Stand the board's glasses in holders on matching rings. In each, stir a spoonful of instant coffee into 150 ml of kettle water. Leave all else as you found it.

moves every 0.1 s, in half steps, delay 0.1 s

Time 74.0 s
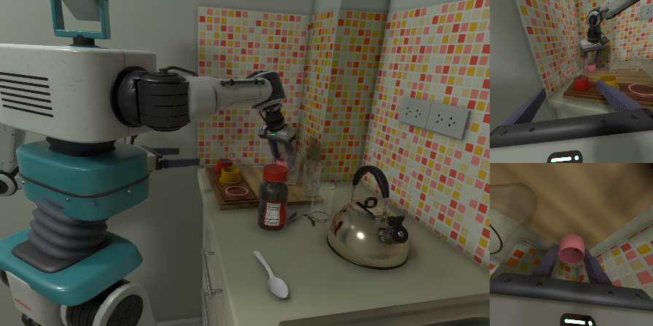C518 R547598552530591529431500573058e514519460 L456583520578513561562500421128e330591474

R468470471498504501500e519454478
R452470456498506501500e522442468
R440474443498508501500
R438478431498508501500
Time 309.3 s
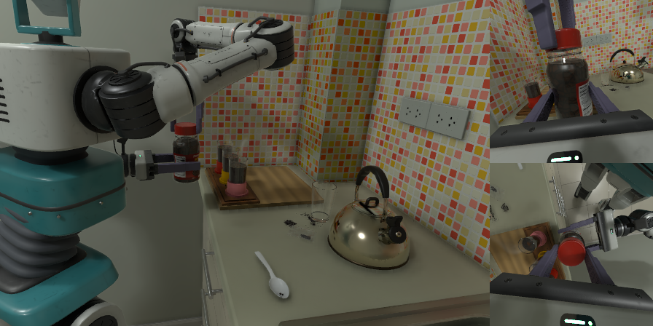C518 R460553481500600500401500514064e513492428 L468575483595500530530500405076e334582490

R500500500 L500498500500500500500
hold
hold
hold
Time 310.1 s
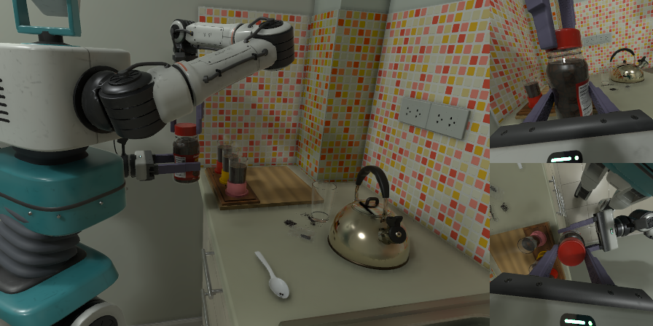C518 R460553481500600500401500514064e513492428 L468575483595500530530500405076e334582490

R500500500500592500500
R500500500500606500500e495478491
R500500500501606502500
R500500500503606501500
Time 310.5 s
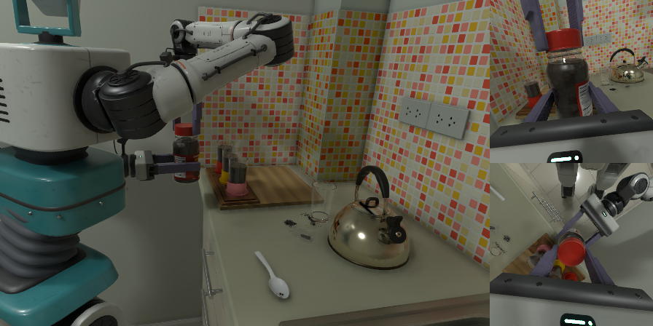C518 R460553481501600500423501564064e512489428 L468575483596500530530500404076e334582490

R498500501503606501500e492474490
R498500501501606502500
R498500501503606501500
R498500501503608501500e489472489
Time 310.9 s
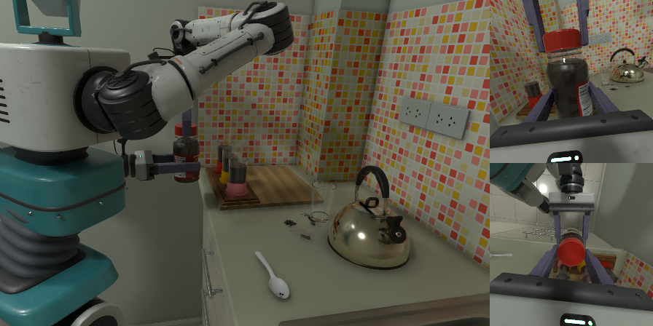C518 R461553481501600500494500600064e511484426 L468575483595500530530500405076e334582490

R499500503503608501500
R499500503503606501500
R499500503503606501500e486472490
R499500503503606501500
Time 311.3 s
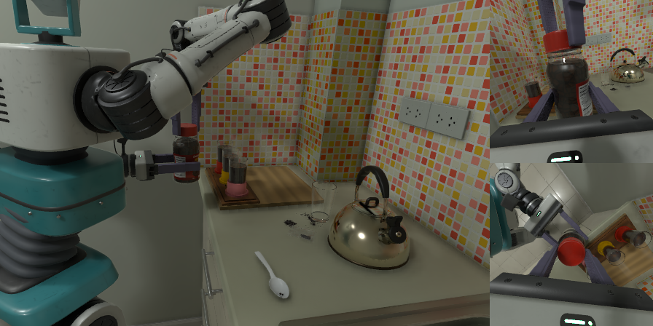C518 R460553481501600499561500579064e508479424 L468575484595500530530500405076e334582490

R499500503504606500500
R499500503504608499500
R501500504502608499500e474466488
R501500504502606499500
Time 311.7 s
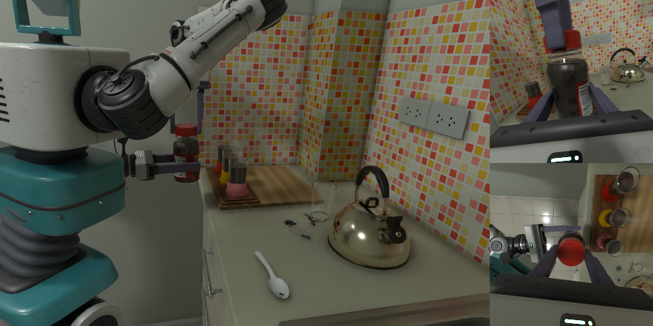C518 R460553481500600499600500499064e504473422 L468575484595500530530500405076e334582490

R501498502504606499500
R501498502503606497500
R501500502501602497500
R503500503501580497500
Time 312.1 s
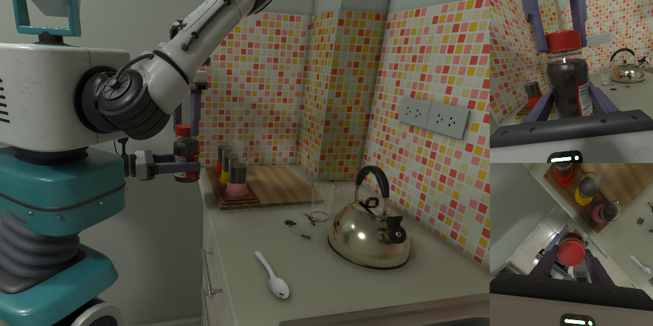C518 R460553481499600499568500426064e499466420 L468575484595500530530500405076e334582490

R503500503501554497500e476478494
R503500501501544497500
R503500501501542497500
R503500501501540497500
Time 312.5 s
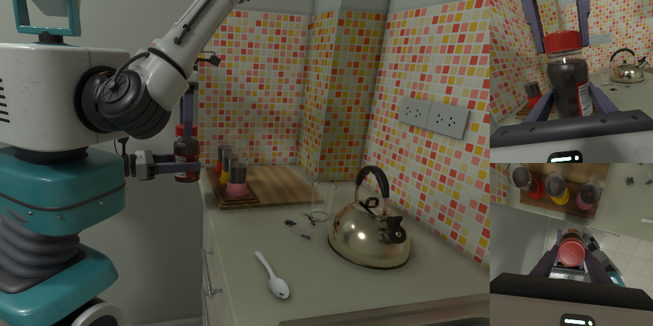C518 R460553481499600499525500403064e494461419 L468575484596500530530500404076e334582490

R503500501501542497500e497498499
R503500501501544497500
R503500501501542497500
R501498502501532497500e495494498
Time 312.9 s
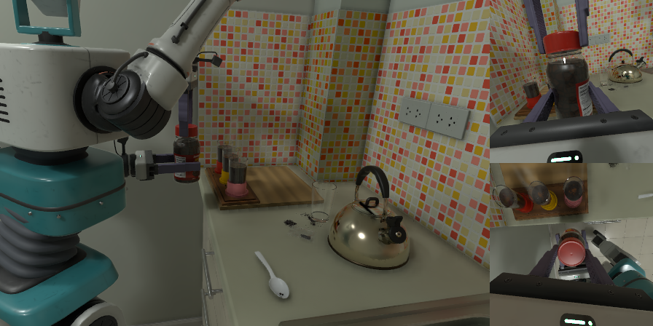C518 R460554481499600499495499400064e493461418 L469575483596500528528500404076e334582491

R501498502502522499500
R503498501502518499500e506504500 L498504501500496500490
R501498502502518499500 L499502503500496500490
R500500500500498500500 L500498500500500500490
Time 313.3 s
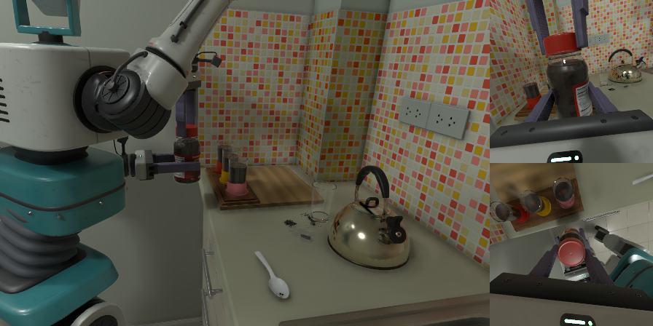C518 R460554481500600499478499402064e493461419 L468575483596500528528500404074e333582491

hold
hold
hold
hold
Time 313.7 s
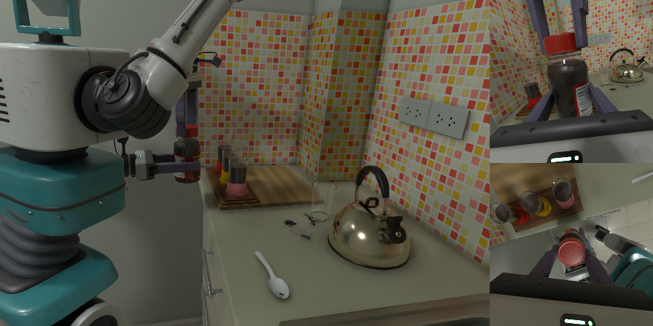C518 R460554481499600499478499403064e493461419 L468575483596500529529501404074e334582490

hold
hold
R499500498500496500500 L499498498500504500500
hold
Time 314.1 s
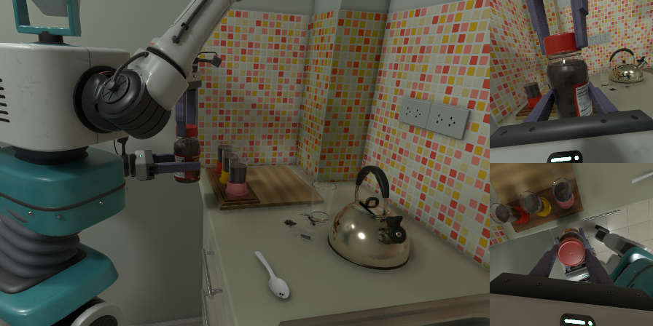C518 R460554481500600500478499403064e493461419 L468575483596500529529501404074e334582490

hold
hold
R500500500
hold
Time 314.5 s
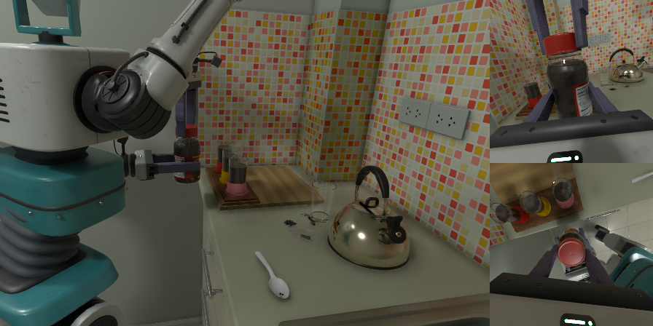C518 R460554481499600500478500403064e493461419 L468575483596500529529501404074e334582490

hold
R500500500499494498500 L501498497499506498500
hold
hold
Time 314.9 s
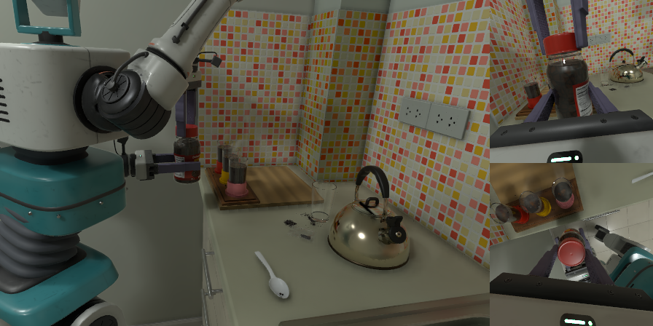C518 R460554481500600499478499402064e493461419 L468575483596500529529500404074e334582490

L499498498500506500500
R499500498500494500500
hold
hold
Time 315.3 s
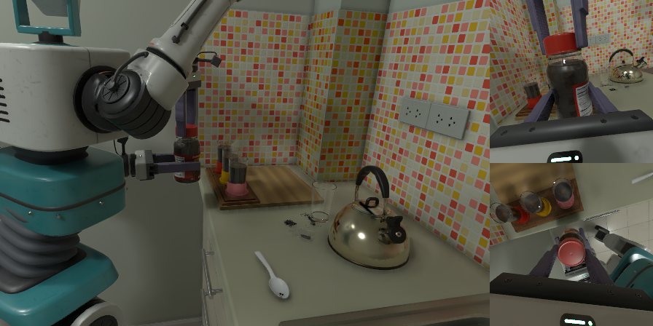C518 R460554481500600499478499402064e493461419 L468575483596500528528500404074e334582490

hold
hold
hold
hold
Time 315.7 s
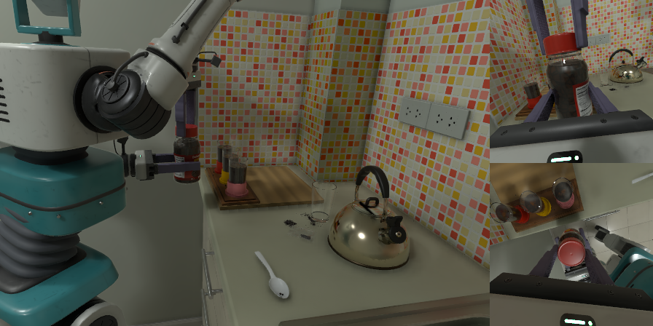C518 R460554481500600500478500402064e493461419 L468575483596500528528501404074e333582490

hold
hold
hold
hold
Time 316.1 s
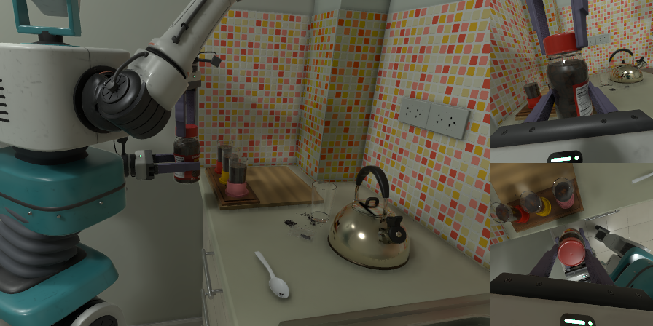C518 R460554481500600500478500402064e493461419 L468575483596500528528501404074e333582490

hold
hold
hold
hold
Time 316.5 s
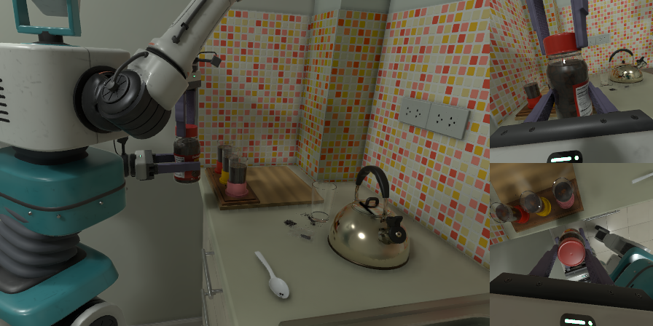C518 R460554481500600500478500402064e493461419 L468575483596500528528501404074e333582490

hold
hold
hold
hold
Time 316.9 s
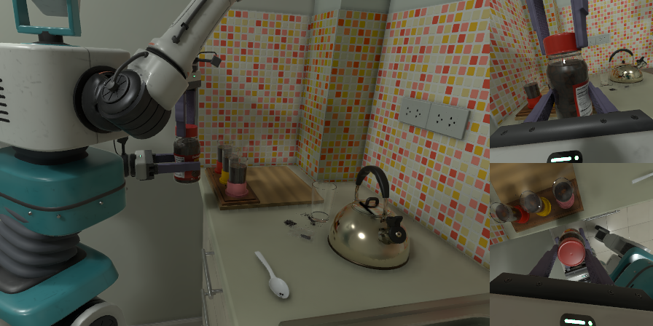C518 R460554481500600500478500402064e493461419 L468575483596500528528501404074e333582490

hold
hold
hold
hold
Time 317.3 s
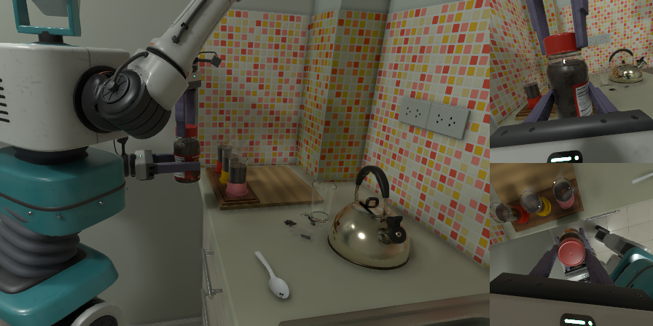C518 R460554481500600500478500402064e493461419 L468575483596500528528501404074e333582490

hold
R502500499500500500524
hold
R500500500
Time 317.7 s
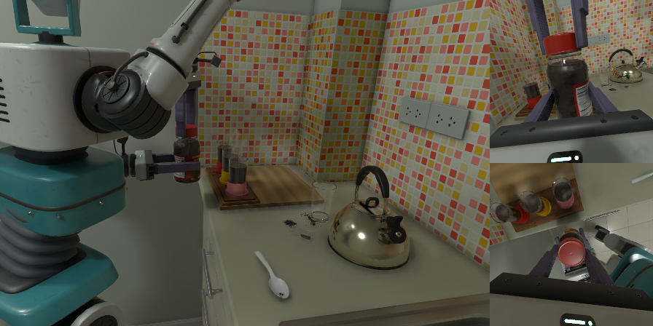C518 R460554481500600500477500403064e493461419 L468575483596500528528501404074e333582491

hold
hold
R500500500500498500500
L500498500500498500500
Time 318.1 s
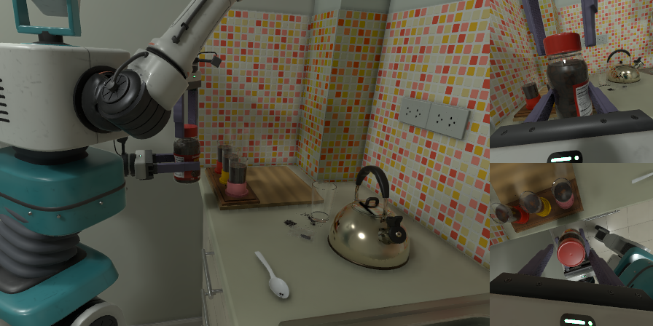C518 R460554481500600500478500402088e493461419 L468575483597500526526500403074e333581491

hold
L501500497500498500500
hold
L500498500
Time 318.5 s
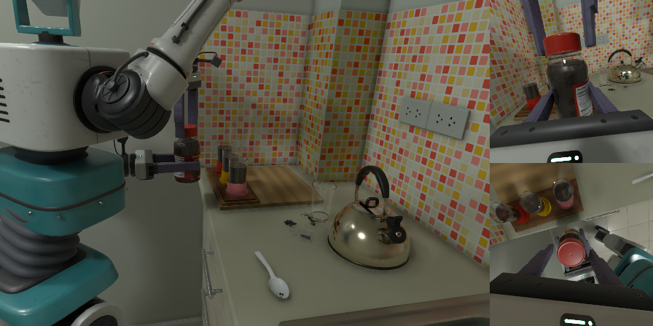C518 R460554481500600500479500402088e493461419 L468575483596500527527500404074e333582491

hold
R498498501
R500488500
R499476498
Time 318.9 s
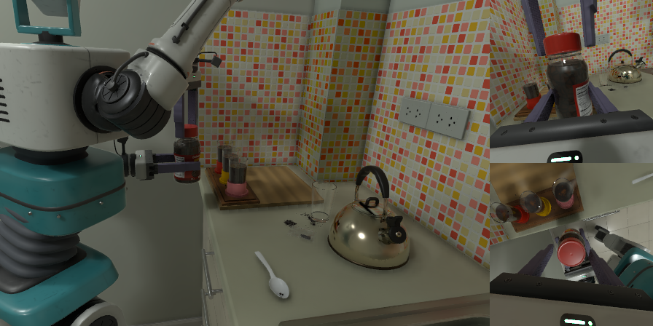C518 R460554481500600500479500402088e493461419 L468575483596500528528500404074e333582491

R502460495498496501500e494488485
R508448488496490500500
R518452474493480498500
R528462462489468500500
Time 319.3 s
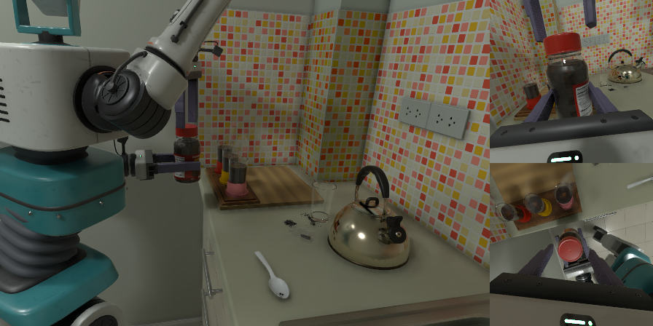C518 R461545480500600498482498402088e493459416 L468575483596500528528500404074e333582491

R538484447485458499500
R545506436481450501500
R549522431479444501500
R548532429478444504500
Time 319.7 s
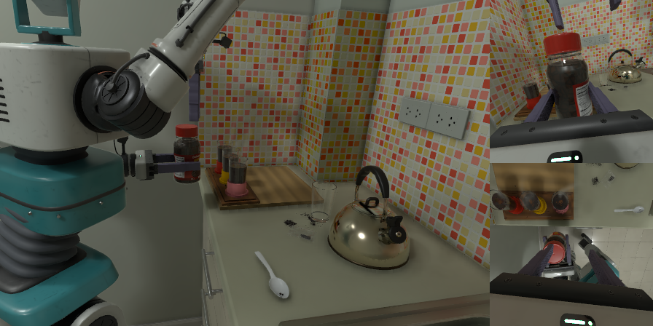C518 R469541469502599488513488402088e500462410 L468575483596500528528500404074e333582491

R548542429476444505500
R549550431477446507460
R549556431478446508460
R547558431476448511460e535538485
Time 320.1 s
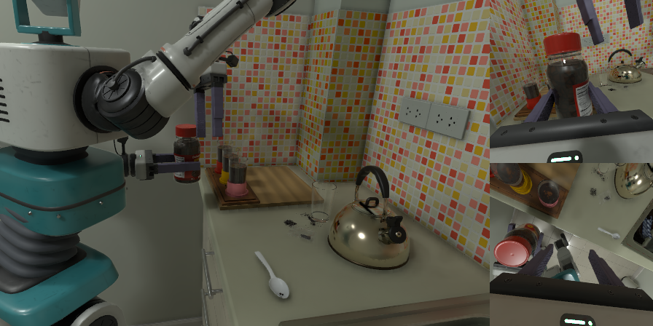C518 R480550453507596473554474420088e510470406 L468575483596500527528500404074e333582491

R546562434477450513500e533538486
R545564436478450515460
R545564436476452515475
R546564436477454517500
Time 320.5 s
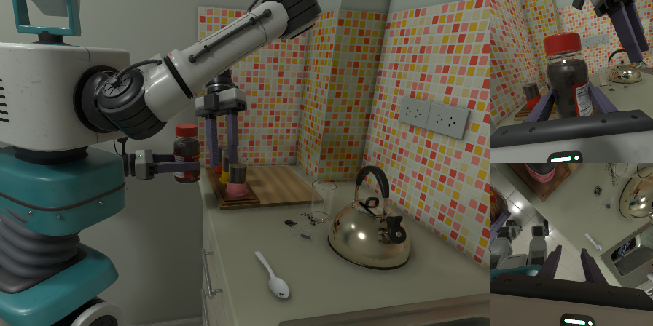C518 R491564438511591460583469452048e518479403 L468575483596500527527500404074e333582491

R545564436477454519500e535566480
R545564436475454520500e532568484
R546564436474456522500e523554483
R545560436475458524500
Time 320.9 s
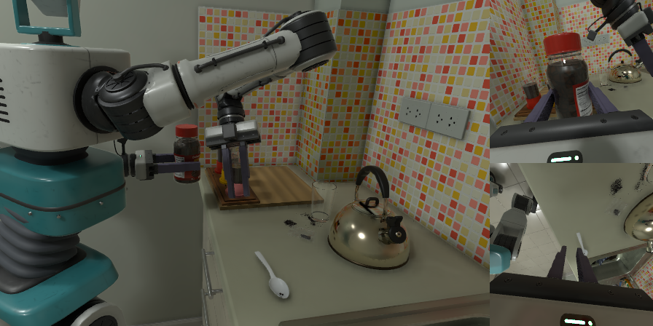C518 R501579424514584447597477490025e526493399 L468575483596500527527500404074e333582491

R541552444479462523500e517548477
R536542453482468520500e515548477
R523528466486476514500
R514516480490486508500
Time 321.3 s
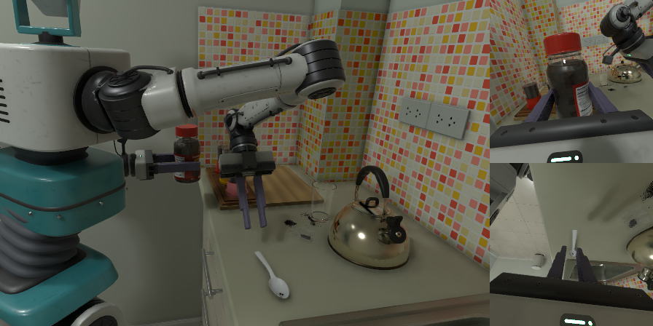C518 R510591411517576438598496521025e529503394 L468575483596500527527500404074e333582491

R507506491495494504500
hold
R499500498
hold
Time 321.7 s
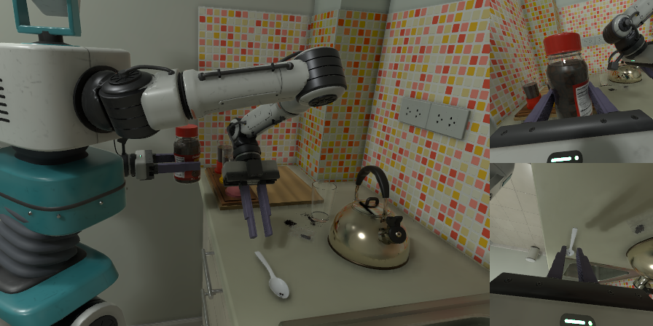C518 R512593408518574435596501528025e530505394 L468575483596500528528500404074e333582491

hold
hold
hold
hold
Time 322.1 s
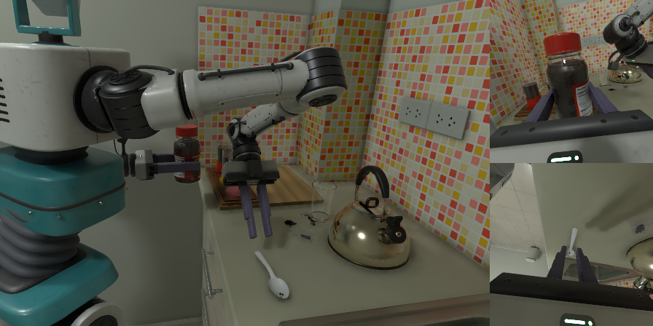C518 R512593408518574435596501528025e530505394 L468575483596500528528500404074e333582491

hold
hold
hold
hold
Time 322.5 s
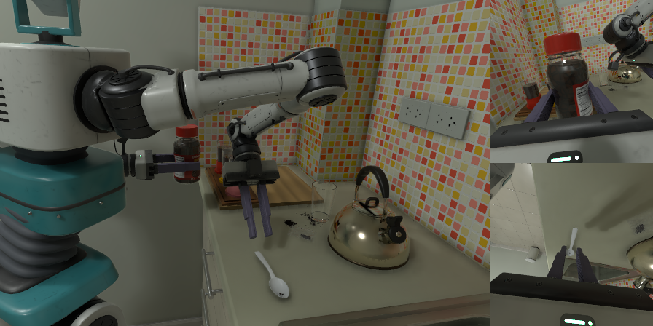C518 R512593408518574435596501527025e530505394 L468575483596500528528500404074e333582491

hold
hold
hold
hold
